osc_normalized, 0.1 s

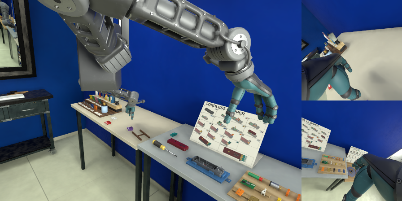R 392 -509 1340, 0 0 -100, 100 0 0, 96, tips 15 -12 123, 21 106 124, 4 106 125, -13 107 122. L 204 508 946, -3 1 -100, 15 -99 -1, 38, tips 15 -10 125, 15 -83 126, 6 -44 74, -10 -40 66. Base. Camera 11 -914 1534, 23 93 -30, 97 -24 3

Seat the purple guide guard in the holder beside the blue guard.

[0.000, 0.000, 0.000, 0.000, 0.000, 0.000, -1.00, 0.000, 0.000, 0.000, 0.000, 0.000, 0.000, 0.000, 0.000, 0.000, 0.000, 0.000, 0.000, -0.004, -0.072, -0.022, -0.014, 0.104, 0.002, 0.21, 0.000, 0.000, 0.000, 0.000, 0.000, 0.000, 0.000, 0.000, 0.000, 0.000, 0.000, 0.000, 0.000, 0.000, 0.000]
